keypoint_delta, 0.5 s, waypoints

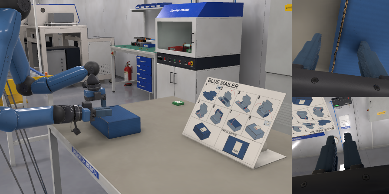R -170 394 1319, 88 9 46, -46 -3 89, 16. L -247 455 1498, 6 100 4, 87 -7 49, 64. Base. Camera 1342, 0 24 97, 100 1 0

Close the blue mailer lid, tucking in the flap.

R503501501499500500499500500 L501483504493502495502499498 B500500500
